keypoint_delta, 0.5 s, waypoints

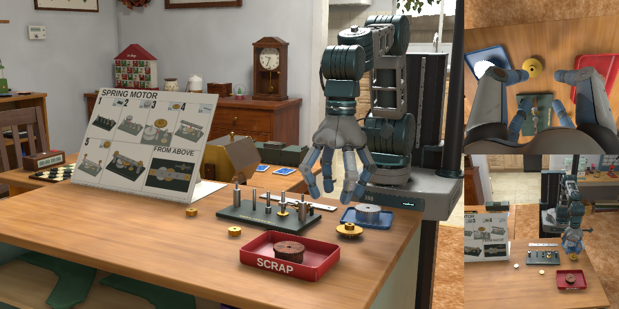R 215 320 1042, -3 100 -5, -98 -3 -18, 71, tips 0 -45 157, 45 0 157, 0 45 157, -45 0 157. Base. Camera 423, 0 23 97, 100 1 0

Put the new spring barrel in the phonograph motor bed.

R593519599501496510510502511t500500500i500500500m500500500 B500500500
